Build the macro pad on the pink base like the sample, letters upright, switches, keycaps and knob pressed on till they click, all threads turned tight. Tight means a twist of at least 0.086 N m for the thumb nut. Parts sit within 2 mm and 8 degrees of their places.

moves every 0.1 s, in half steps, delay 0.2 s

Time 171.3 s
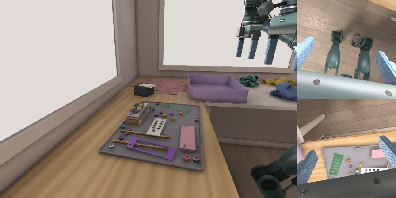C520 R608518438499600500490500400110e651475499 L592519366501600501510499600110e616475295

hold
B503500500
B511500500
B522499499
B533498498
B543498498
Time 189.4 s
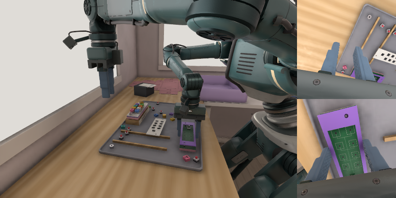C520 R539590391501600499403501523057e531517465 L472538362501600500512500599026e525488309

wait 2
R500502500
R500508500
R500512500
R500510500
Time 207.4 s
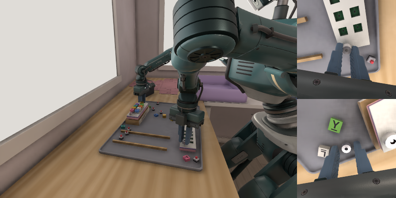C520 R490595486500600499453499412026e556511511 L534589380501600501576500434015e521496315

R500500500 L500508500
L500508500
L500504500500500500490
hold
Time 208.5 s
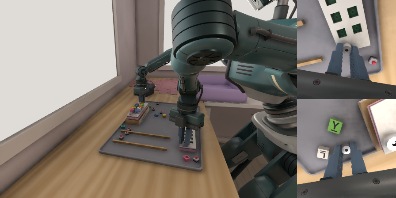C520 R490595486500600499453499412015e556512511 L534591380501600501564500424014e520497316

L500500500499618498500e500486511
L500500500499616498500
L500500500500616500500e500486513
L499500498500616500500
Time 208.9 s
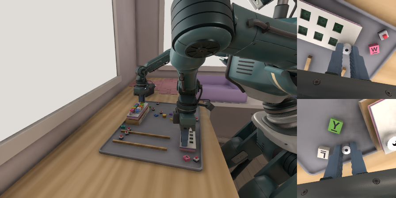C520 R490595486500600499453499412015e555511511 L534591380501600500481501402014e520494318

L499500498500618500500
L499500498500618500500
L499500498500616500500e500510494
L499500496500618500500
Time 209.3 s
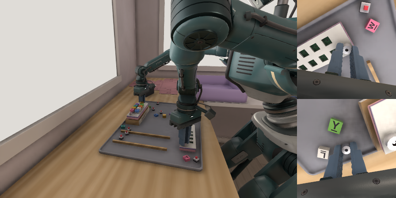C520 R490595486500600499453499412015e555511511 L534591381502600500412502453014e520492320

L497500497500616500500
L497500497500616500500e501488508
L497500497498616501500
L497500497498616501500e500502500
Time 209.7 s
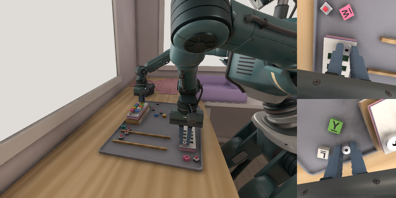C520 R490595486500600499453499412015e555511511 L535591381502600500408501540014e520493320

L497500497500618500500e500512489
L497500497500616500500
L496500500500618500500
L496500500500618500500
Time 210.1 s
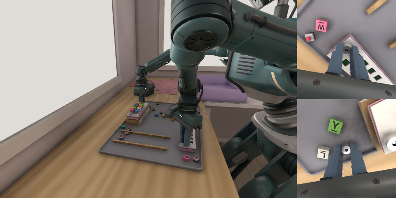C520 R490595486500600499453499412015e555511511 L535591380501600500473500596014e520492320

L496500500500616500500e500504500
L496500500500616500500
L496500500500616500500
L496500501500600500510
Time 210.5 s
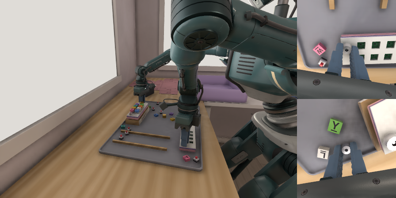C520 R490595486500600499453499412015e555511511 L535591380501600500559499581014e520492320

L497500503500518500508
L499500503500430500500
L500500500501390502500
L500500500501384502500
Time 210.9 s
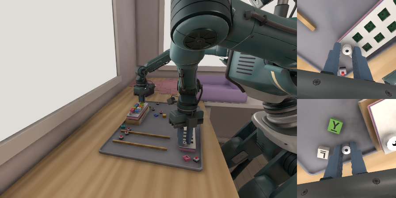C520 R490595486500600499453499412015e555511511 L534591380501600500593499536022e520492320

L500500500500384500500e500512496
L498500501500384500500
L498500501498382501500
L499500498498384501500
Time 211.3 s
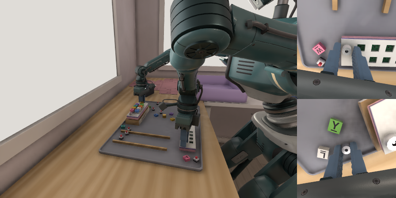C520 R490595486500600499453499412015e555511511 L534591380501600500533500594022e520495318

L502500499501384502500e501512491
L502500499501384502500
L500500500500382500500
L500500500500382500500e501512491
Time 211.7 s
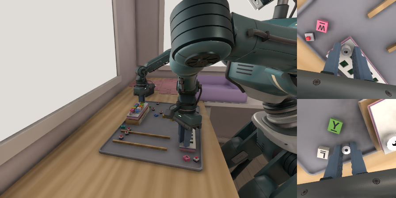C520 R490595486500600499453499412015e555511511 L534591380501600500447501585022e520498316

L500500500498382501500
L502500499498382501500
L500500500501384502500e502512493
L500500500501384502500
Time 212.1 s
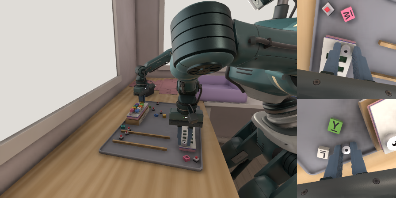C520 R490595486500600499453499412015e555511511 L534591380502600499401502511022e520501314

L501500502500382500500
L502500499500382500500
L500500500498384501500e501514497
L500500500498384501500
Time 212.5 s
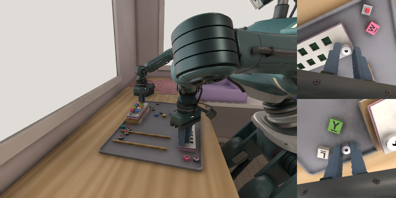C520 R490595486500600499453499412015e555511511 L534591380502600500429502430022e521505312

L500500500499384503500
L500500500501384502500e502516495
L500500500500382500500
L501502502500390500500
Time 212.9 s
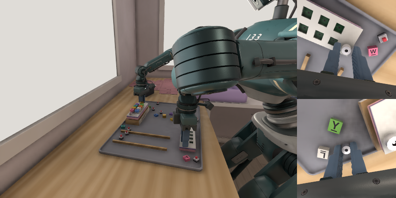C520 R490595486500600499453499412015e555511511 L534591380501600500510500401022e521509311

L500502500500434500500
L500500500500478500500
hold
hold
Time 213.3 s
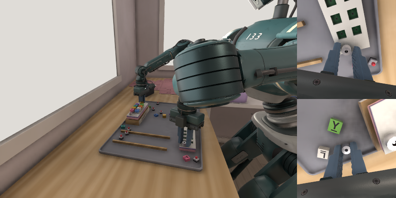C520 R490595486500600499453499412015e555511511 L534591380501600501574500433022e522513309

L500500500500550500487e497486510
L500500500500600500500
L500500500500616500500
L500500500500616500500e496478508
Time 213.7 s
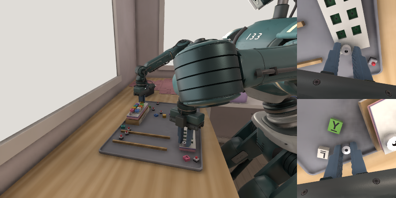C520 R490595486500600499453499412015e555511511 L534591380501600500565500424019e521511310

L499500498501618497500
L499500498499616498500
L497500499500616500500e498482511
L497500499502616499500
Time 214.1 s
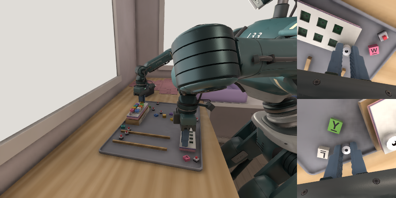C520 R490595486500600499453499412015e555511511 L534591380502600500481501402014e521507311

L497500499502618499500
L497500499500616500500e498482511
L497500499500616500500
L497500499500618500500
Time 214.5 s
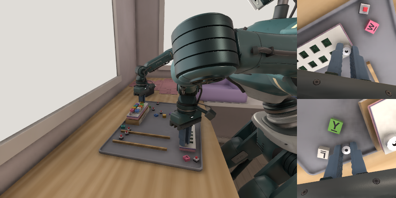C520 R490595486500600499453499412015e555511511 L534591380502600500412502453014e521504313

L497500499500618500500e498480507
L498500501502616499500
L498500501500616500500
L498500501500616500500e499484513
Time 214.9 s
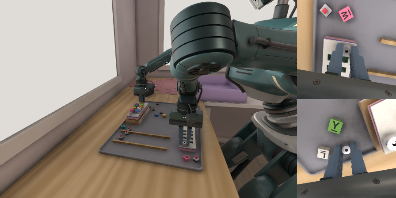C520 R490595486500600499453499412015e555511511 L534591380502600500408502540014e520500315

L498500501500618500500
L498500501500618500500
L498500501502616499500e501484508
L498500501501616497500
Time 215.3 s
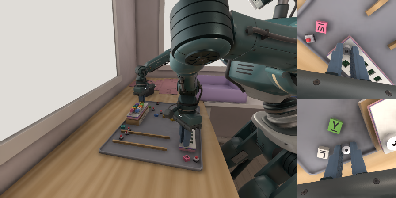C520 R490595486500600499453499412015e555511511 L534591380501600499474501596014e520497317

L498500501500618500500
L498500501500618500500
L498500501500616500500e500484513
L498500501500600500510
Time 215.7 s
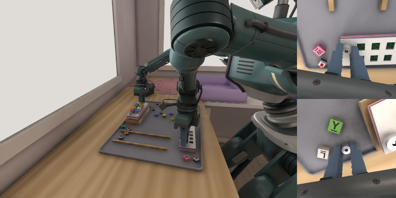C520 R490595486500600499453499412015e555511511 L534591380501600500559499581014e520494319

L498500501500518500508
L500500500500430500500
L502500499501390502500
L500500500501384502500e500508496
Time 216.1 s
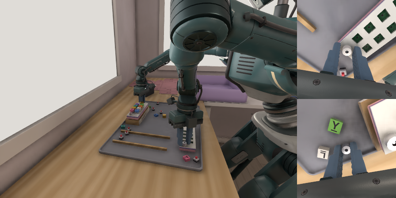C520 R490595486500600499453499412015e555511511 L534591380501600500593499536022e520492320

L499500498500384500500
L499500498498382501500
L500500500498382501500
L500500500500384500500e501512491
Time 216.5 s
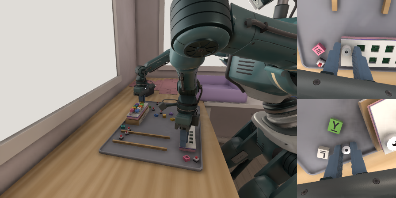C520 R490595486500600499453499412015e555511511 L534591380501600500533500594022e520495318

L500500500501382502500
L500500500501382502500
L502500499500382500500e501512491
L502500499500384500500
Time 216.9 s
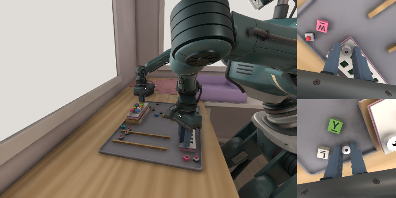C520 R490595486500600499453499412015e555511511 L534591380501600500447501585022e520498316

L500500500498384501500
L500500500498384501500
L501500502501382502500e501510491
L500500500501384502500
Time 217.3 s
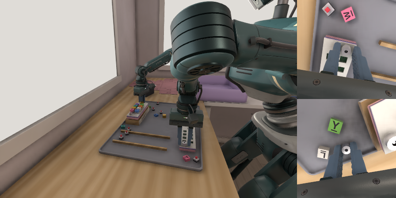C520 R490595486500600499453499412015e555511511 L534591380502600500401502512022e520502314

L500500500500384500500
L500500500500382500500e502516495
L500500500498382501500
L501500502498384501500
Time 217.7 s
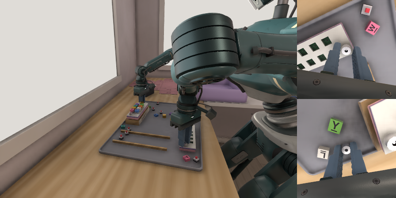C520 R490595486500600499453499412015e555511511 L534591380502600501429502430022e521505312

L500500500500384500500
L500500500500382500500e502514493
L500500500498382501500
L501502502498392501500
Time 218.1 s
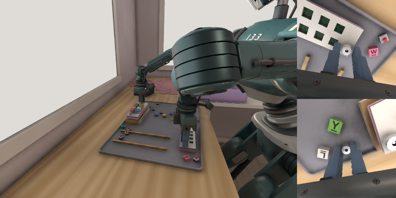C520 R490595486500600499453499412015e555511511 L534591380502600501510500401022e521509310

L500502500500432500500
hold
L500500500500496500500
hold
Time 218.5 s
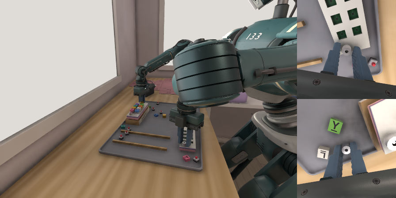C520 R490595486500600499453499412015e555511511 L534591380501600500575499433022e522513309

hold
L500500500500552500487e497486503
L500500500500600500500
L500498500500616500500e496478508
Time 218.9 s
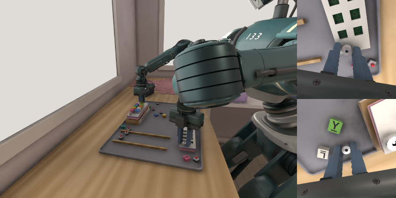C520 R490595486500600499453499412015e555511511 L534591380501600500576499435022e522513309

L500498500502616499500
L500498500502618499500
L499498498500618500500e498478505
L499498498500616500500
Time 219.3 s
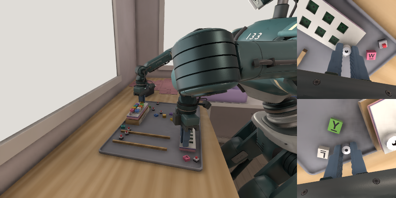C520 R490595486500600499453499412015e555511511 L534591380501600500504500400014e521509311

L497498499500618500490
L497498499500618500500e498480507
L497498499500616500500
L497498499500616500500e499480509
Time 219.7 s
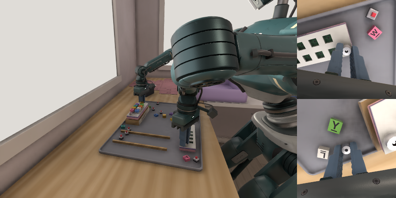C520 R490595486500600499453499412015e555511511 L534591380502600500424501435014e521505312

L497498499499618498500
L497498499499618498500
L500498500502616499500e500482506
L500498500502616499500
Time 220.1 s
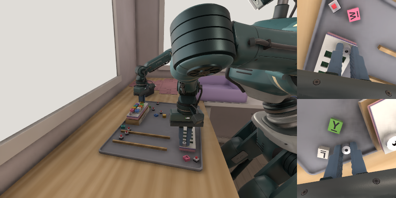C520 R490595486500600499453499412015e555511511 L534591380502600500402502518014e520501315

L500498500500616500500
L500498500500618500500e500484511
L500498500499618498500
L500498500499618498500
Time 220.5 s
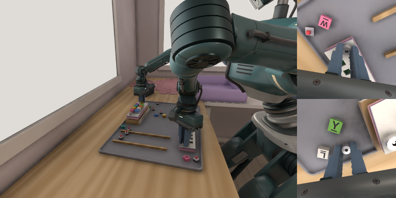C520 R490595486500600499453499412015e555511511 L534591380501600500453501588014e520498316

L500498500500618500500e500484513
L500498500500618500500
L500498500500618500500
L500498500502616499500e502486506
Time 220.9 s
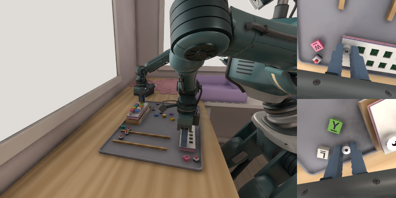C520 R490595486500600499453499412015e555511511 L534591380501600500539500592014e520495319

L500498500502600499510
L500498500500518500508
L500500500498430501500
L500502500498390501500e498510494
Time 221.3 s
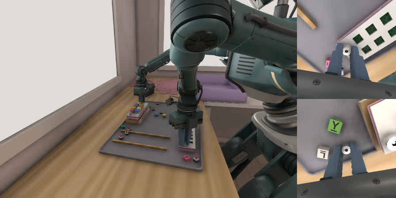C520 R490595486500600499453499412015e555511511 L534591380501600500595499532017e520492320

L500500500500382500500
L500500500500382500500
L499500498500382500500e500510489
L500500500500384500500
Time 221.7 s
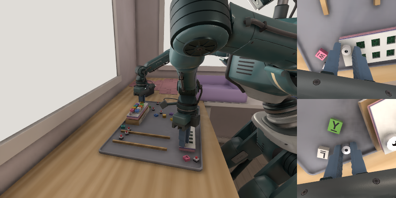C520 R490595486500600499453499412015e555511511 L534591380501600500553500585022e520495319

L502500499498384501500
L500500500498382501500
L500500500501382502500e502512493
L500500500501384502500
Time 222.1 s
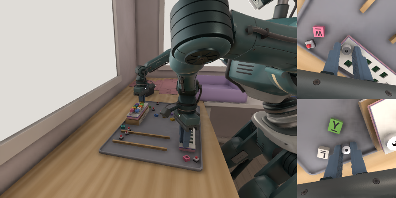C520 R490595486500600499453499412015e555511511 L534591380502600499467501595022e520498317

L500500500500382500500
L500500500500382500500e502514493
L502500499498384501500
L502500499498384501500
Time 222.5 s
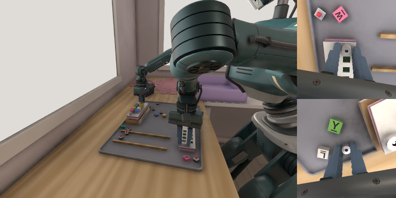C520 R490595486500600499453499412015e555511511 L534591380502600500406502533022e520501314

L500500500500384500500e502514489
L500500500501382502500
L500500500499384503500
L500500500498384501500e500512496
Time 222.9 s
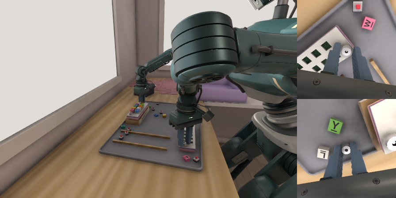C520 R490595486500600499453499412015e555511511 L534591380502600500415502447022e521504313

L501500502500384500500
L500500500500384500500
L500500500500382500500
L500500500498382501500e501514497
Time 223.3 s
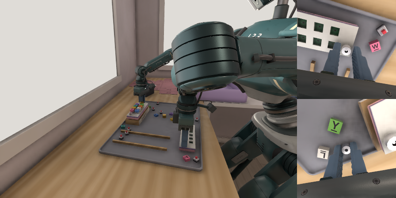C520 R490595486500600499453499412015e555511511 L534591380501600501488501401022e521508311

L500502500498392501500
L500500500500432500500
L500500500
L501500502500498500500
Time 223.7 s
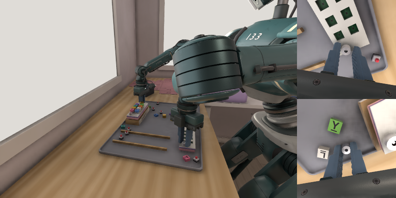C520 R490595486500600499453499412015e555511511 L534591380501600500568499427022e521512310

hold
L500500500500508500487
L499500498500550500500
L499500498500594500500e496480508
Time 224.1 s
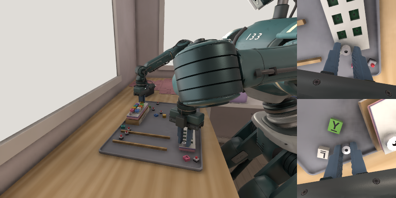C520 R490595486500600499453499412015e555511511 L534591380501600500576499434022e522512309

L502500499500614500500
L500500500500618500500
L500500500499616498500e496482508
L500500500499616498500
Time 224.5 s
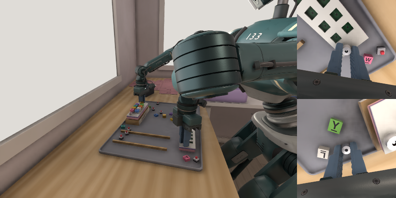C520 R490595486500600499453499412015e555511511 L534591380501600500526500403015e521509311

L500500500502618499500e499482509
L500500500502618499500
L500500500502618499500e499482509
L500500500502618499500
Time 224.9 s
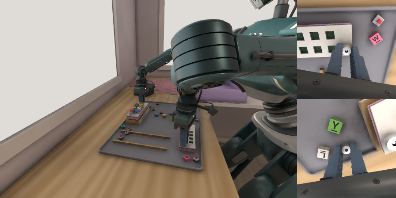C520 R490595486500600499453499412015e555511511 L534591380502600500441501419015e521506312

L500500500500616500500
L500500500499616498500e498484511
L500500500499616498500
L500500500502616499500
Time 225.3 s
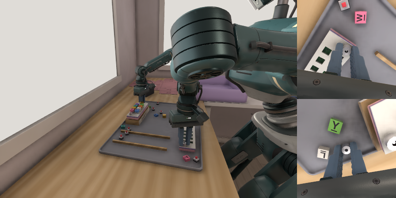C520 R490595486500600499453499412015e555511511 L534591380501600500400501496015e520502314

L500500500502618499500e500484506
L500500500499618498500
L500500500499618498500
L500500500500616500500e500484511
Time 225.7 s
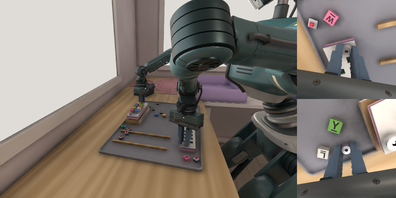C520 R490595486500600499453499412015e555511511 L534591380501600500434501575015e520499316

L500500500500616500500
L500500500500616500500
L500500500499618498500e500484511
L500500500499618498500
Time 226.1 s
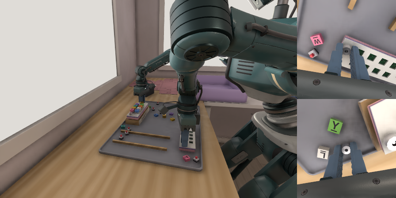C520 R490595486500600499453499412015e555511511 L534591380501600500518500598015e520496318

L500500500502618499500
L500500500502600499510e501488504
L500500500500516500507
L500500500498430501500
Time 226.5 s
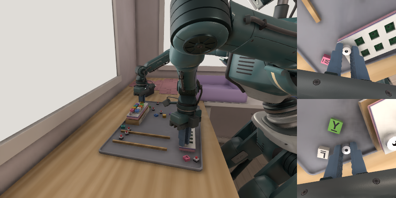C520 R490595486500600499453499412015e555511511 L534591380501600500588499547015e520493320

L500500500500392500500e500510494
L500500500500384500500
L500500500500382500500
L499500498498382501500
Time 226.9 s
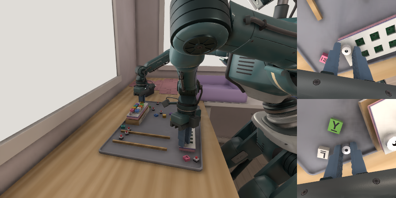C520 R490595486500600499453499412015e555511511 L534592380501600500571499571022e520494320

L500500500498384501500e499510492
L500500500501382502500
L500500500501382502500
L500500500500384500500e500512489
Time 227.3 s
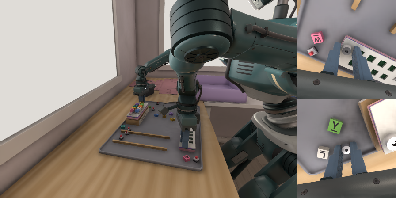C520 R490595486500600499453499412015e555511511 L534591380502600499489501599022e520497318

L500500500500384500500
L500500500500382500500
L500500500498382501500e500514496
L500500500498384501500
